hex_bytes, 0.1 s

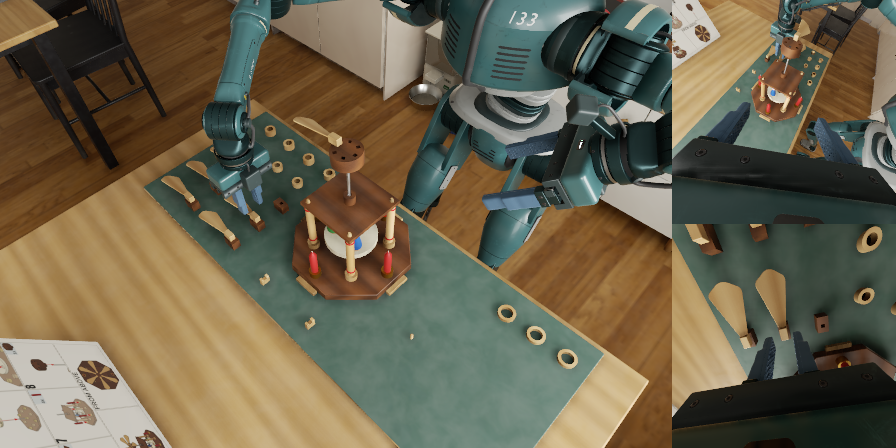R -206 753 637, 1 100 -1, 72 0 69, 26. L 204 496 454, -69 62 38, 47 -1 88, 90. Base. Camera 833, -4 79 61, 100 5 0

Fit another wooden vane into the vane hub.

803802846800800800C318008008008008008002DE800800800
